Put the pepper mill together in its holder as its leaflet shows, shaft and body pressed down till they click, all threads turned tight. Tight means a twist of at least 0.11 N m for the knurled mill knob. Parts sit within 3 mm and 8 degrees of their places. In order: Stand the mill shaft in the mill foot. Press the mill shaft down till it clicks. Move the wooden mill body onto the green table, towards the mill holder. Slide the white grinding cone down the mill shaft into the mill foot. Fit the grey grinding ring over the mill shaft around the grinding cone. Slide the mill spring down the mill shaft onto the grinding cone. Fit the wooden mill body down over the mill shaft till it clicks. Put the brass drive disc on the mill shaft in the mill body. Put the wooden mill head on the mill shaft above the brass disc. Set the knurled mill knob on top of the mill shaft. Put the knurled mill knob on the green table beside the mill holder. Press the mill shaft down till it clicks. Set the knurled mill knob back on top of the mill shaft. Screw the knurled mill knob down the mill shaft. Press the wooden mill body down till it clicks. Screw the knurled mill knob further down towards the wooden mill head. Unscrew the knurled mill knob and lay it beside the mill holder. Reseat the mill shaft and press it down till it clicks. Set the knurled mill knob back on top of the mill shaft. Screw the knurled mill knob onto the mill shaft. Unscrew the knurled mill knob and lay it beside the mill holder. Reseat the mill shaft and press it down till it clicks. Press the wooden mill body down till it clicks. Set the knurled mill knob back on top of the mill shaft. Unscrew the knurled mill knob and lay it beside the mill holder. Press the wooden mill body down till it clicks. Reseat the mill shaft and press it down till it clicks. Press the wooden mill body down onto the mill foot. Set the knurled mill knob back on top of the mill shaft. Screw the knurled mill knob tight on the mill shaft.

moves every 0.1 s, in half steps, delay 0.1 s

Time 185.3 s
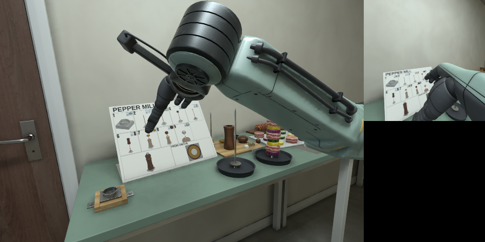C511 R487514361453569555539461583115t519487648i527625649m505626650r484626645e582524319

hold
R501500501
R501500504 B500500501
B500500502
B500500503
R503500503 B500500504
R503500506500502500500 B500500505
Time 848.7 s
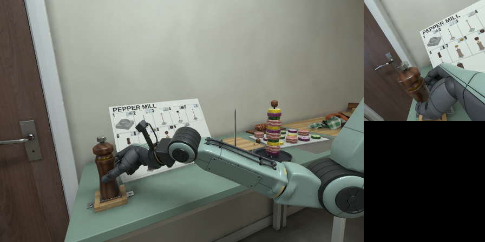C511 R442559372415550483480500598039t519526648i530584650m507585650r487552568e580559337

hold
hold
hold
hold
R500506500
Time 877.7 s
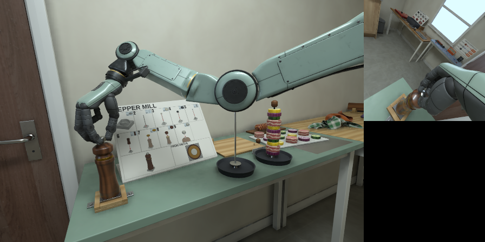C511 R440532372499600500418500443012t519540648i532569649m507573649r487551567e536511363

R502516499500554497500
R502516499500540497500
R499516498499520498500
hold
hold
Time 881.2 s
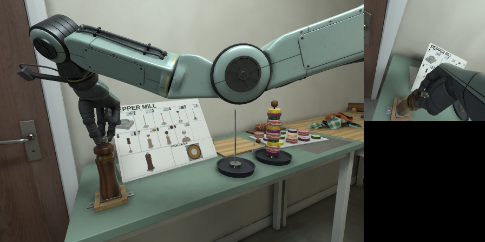C511 R440532372499600500518500598013t519540648i531569650m508574649r487552567e523493335

hold
R500516500499502498500
hold
hold
R502510499
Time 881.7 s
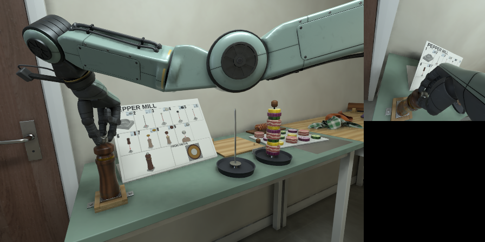C511 R440532371499600500520500598013t519540648i531569650m508574649r487552567e523492335

R502504499
R500502500
R500500500
R502498499
hold
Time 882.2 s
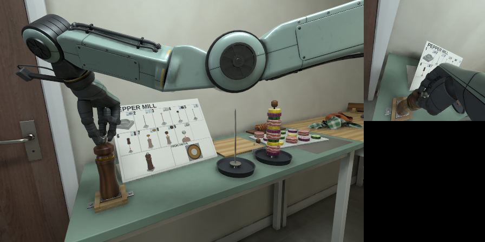C511 R440532371500600500520500598013t519540648i531570650m508574650r487552567e523492335

hold
hold
Rt502516495i498492497m499490496
Rt500501500i500499500m500499500
Rt500499500i500501500m500501500
hold
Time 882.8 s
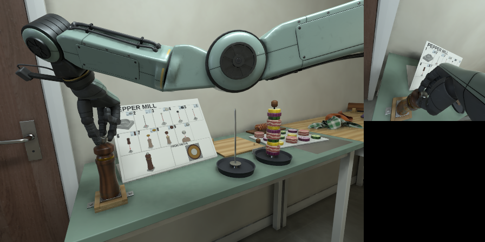C511 R441531371500600500520500598017t519538648i532571650m508575650r487552567e523492335

Rt500500499i499501499m500501499
Rt500500499
Rt500496500i500505500m500504500r500500501
Rt500491501i500512500m500508500r500498505
Rt500491501i499513500m500508500r500497508
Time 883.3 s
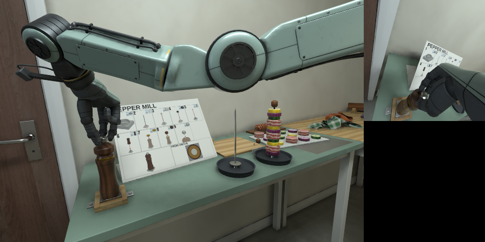C511 R441532371500600500520500598026t519534648i531577650m508580650r487551569e523492335

Rt500496501i499507500m500503500r500497508
Ri500501500r500499507
Ri500498500m500498500
Rr500500503
hold
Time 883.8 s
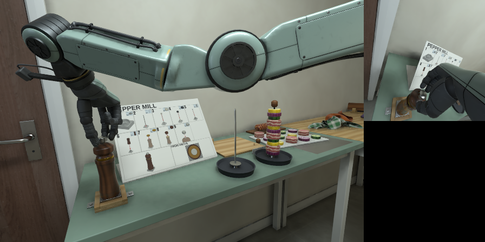C511 R441532371500600500520500598034t519529649i531583650m508583650r487548579e523492335

hold
R500500500500482500500
R500500500500464500500
R501502502500458500500
R501500502500450500500
R501500502500444500500
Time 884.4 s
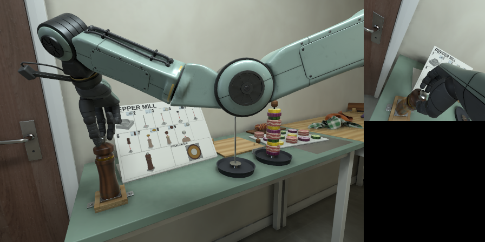C511 R441531371501600500488500599034t519530649i531583650m508583650r487548579e528507336

R501500502500440500500
R501500502498432501500
R501500502498426501500
R501500502500420500500
R500500503498418501500
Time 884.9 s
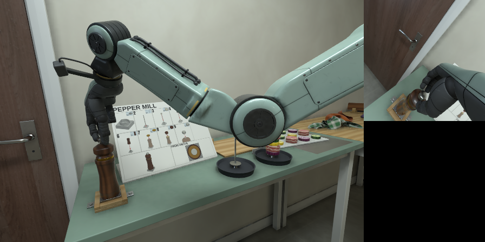C511 R441531372501600501428500569034t519530649i531583650m508583650r487548579e536521342

R498500501498418501500
R498498501498416501500
R501500502497416500500
R501500502497418500500
R498498501497420500500
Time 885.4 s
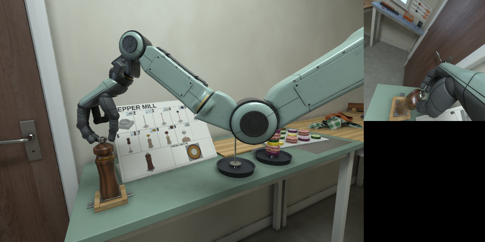C511 R441531372500600502400500496034t519530649i531583650m508583650r487548579e539521355

R498498501497422500500
R498498501497428500500
R498498501496434498500
R500498500496440498500
R500498500497448500500
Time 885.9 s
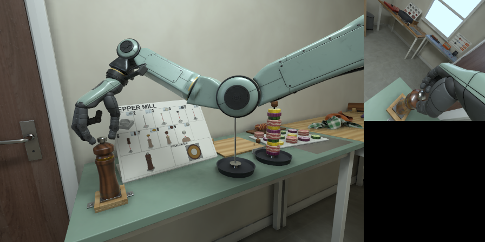C511 R440531372500600501425501434034t519530649i531583650m508583650r487548579e534504365

R500498500498458501500
R503498500498476501500
hold
hold
hold
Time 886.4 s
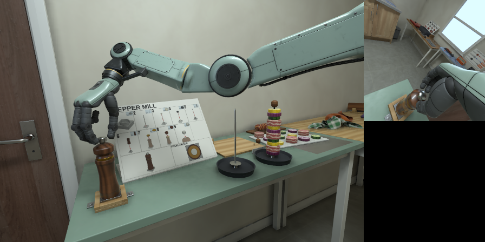C511 R440531372500600500440499420034t519530649i531583650m508583650r487548579e531496367

hold
Rt500503500i500499500m500498500
Rt500505500i500496500m500495500
Rt500505500m500495500
Rt500505500i500496500m500495500
Rt500505500i500496500m500495500
Rt500504500i500496500m500495500
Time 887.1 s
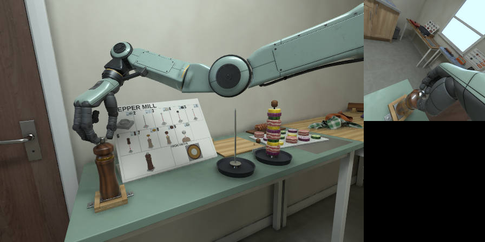C511 R440531372500600500439499420023t519536649i531578650m508577650r487548579e531496367

Rt500500499i500496500m500495500
Rt500499500i500496501m500499500
Rt501508498i500498499m500497498
Rt502523493i499493497m500492496r500500497
Rt504535487i498488495m499486493r500500496
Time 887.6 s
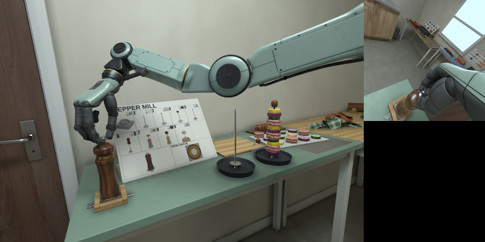C511 R440531372500600500439499420018t520537649i531574650m508573650r487548579e531496367

Rt503530489m499486494
Rt503528490r500500497
Ri498486495r500500497
Rr500500497
Rr500501497
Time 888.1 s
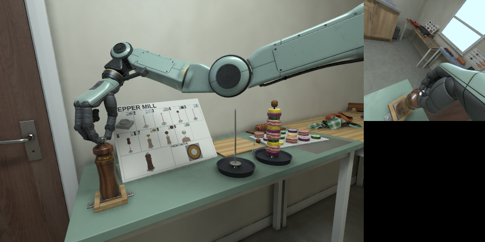C511 R440531372500600500439499420015t520540648i531575650m508573649r487548574e531496367

Rr500501497
R499498498
R499494498t502527489r500501497
R500490500
R500492500
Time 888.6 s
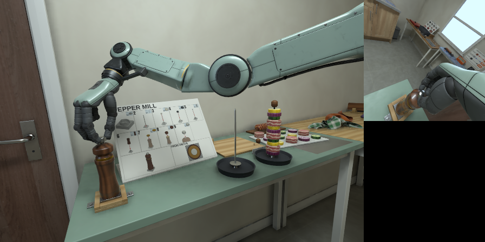C511 R440530372500600500439500420015t520540648i531575649m508573649r487550569e531495367

R500494500r500502499
R500496500
Rt503530488i497485495m499485493
R500504500t503532487i497484494m499484493
R500508500
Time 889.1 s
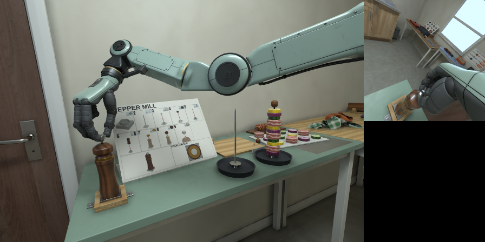C511 R440529372500600500439499420014t520540648i531575649m507573649r487552568e531495367

R500510500
R500510500
R502510499
R502514499
R500518500
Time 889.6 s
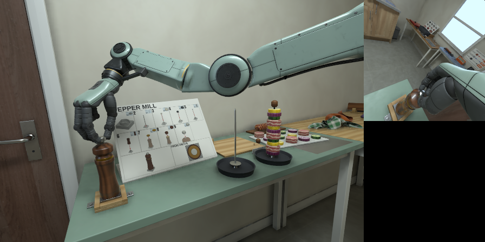C511 R440531372499600500439499420014t519540648i531575649m507572649r487552568e531496367

R498520501
R500524500
R500526500500500497500
hold
hold
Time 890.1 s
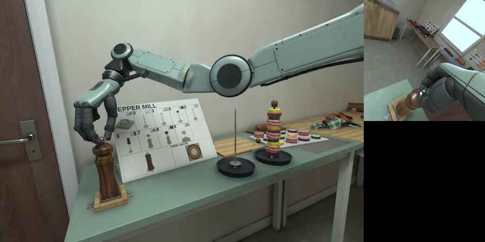C511 R440531372499600500439499420014t519540648i531574649m507572649r487552568e531496367

hold
R498522501
R500520500500502497500
R500520500500518497500
R500520500500538497500
R500520500499552498500
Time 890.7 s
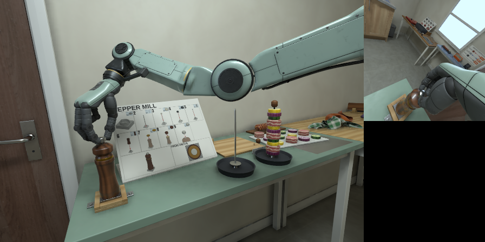C511 R440531372499600500432500427014t519540648i531574649m507572649r487552568e532499366

R502520499499560498500
R502520499500560497500
R500520497500554497500t506532486i497485495
R499520498500540497500
R500520500500520497500
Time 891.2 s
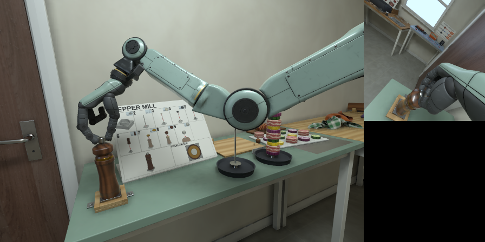C511 R440531372499600500404499473013t518541648i531575649m507572649r487552568e538517359

hold
hold
hold
hold
R500520500500520497500
R500520500500542497500
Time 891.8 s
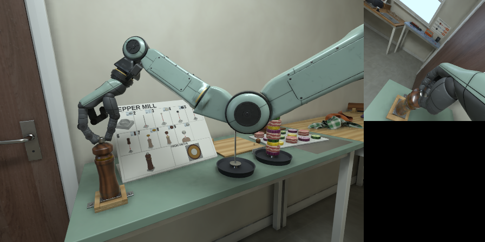C511 R440531372499600500403499476013t519541647i531575649m507572649r487552568e539518359

R500520497500560497500
R500520497500572497500
R500520497500566497500
R499520498500550497500
R500520500500528497500
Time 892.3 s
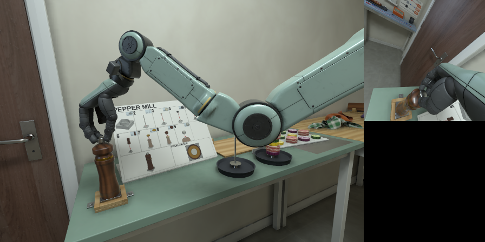C511 R441531372499600500404499529013t519541647i531575649m507572649r487552568e540524350

hold
R500518500500502497500
hold
R499520498500504497500
R499520498500520497500
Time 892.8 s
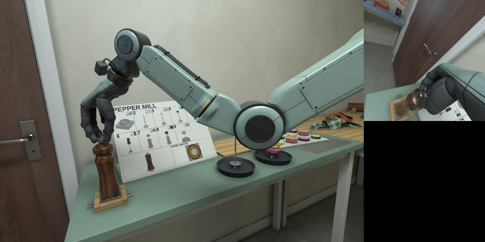C511 R441531372498600500409499541013t519541647i531575649m507572649r487552568e539524348

R502520499499540496500
R500520497499560496500
R499520498500572497500
R499520498500566497500
R499520498500550497500
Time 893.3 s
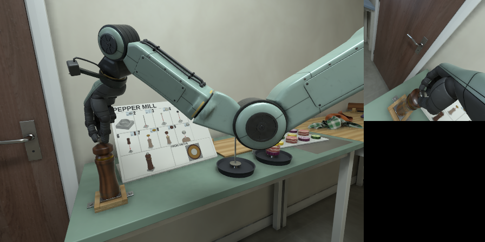C511 R441531372499600500434499575013t519541647i531575649m507572649r487552568e536521341

R502518499502528496500t505531487i497484494m500484492
R502518499500510497500
hold
hold
R499518498499520496500
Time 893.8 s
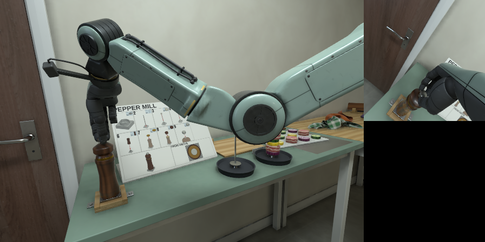C511 R441531372498600500454499589013t519541647i531575649m506572649r487552568e533517338

R499518498499542496500
R499518498500552497500
R499518498500556497500
R500518500499554498500
R500518500499548498500
